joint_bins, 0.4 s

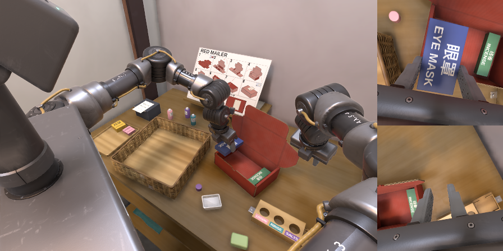R joints 103 9 -108 72 -67 -5 -28, 699 -102 230, 43 2 -90, 4 -100 0, 26. L joints 96 24 -108 98 -69 -16 -13, 599 179 139, 34 2 -94, 6 -100 0, 61. Torso joints 794. Base. Camera 132 -267 751, 42 66 -62, 82 -57 -5

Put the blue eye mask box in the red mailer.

128 127 128 127 128 128 128 61 107 88 123 69 144 128 106 137 129 128 128 128
